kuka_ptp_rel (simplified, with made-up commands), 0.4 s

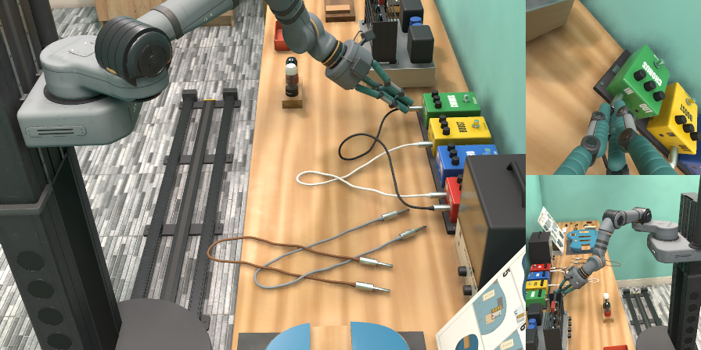R joints 31 -79 72 77 90 -43 61, 714 230 45, 78 -2 -63, 63 -3 78, 8. Torso joints 799. Base. Camera 497 -1173 884, -7 80 -59, 100 4 -6

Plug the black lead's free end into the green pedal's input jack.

PTP_REL {A1 -0.64, A2 1.19, A3 0.14, A4 -0.61, A5 -0.05, A6 0.45, A7 -0.80}
GRIP(0.0)
